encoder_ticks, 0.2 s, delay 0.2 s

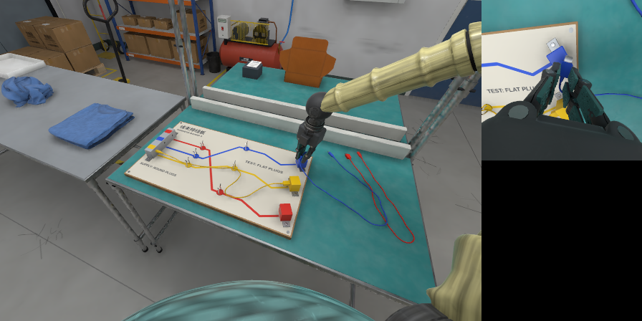R joints 137 43 19 113 -72 -47 -82, 685 -359 81, 8 -2 -100, -81 -58 -5, 16. Torso joints 629. Camera 130 -15 661, 69 -11 -71, -16 -99 0
3602,2541,2267,3334,1230,1519,1118,16,629

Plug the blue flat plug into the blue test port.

3547,2425,2286,3288,1362,1556,1516,0,628
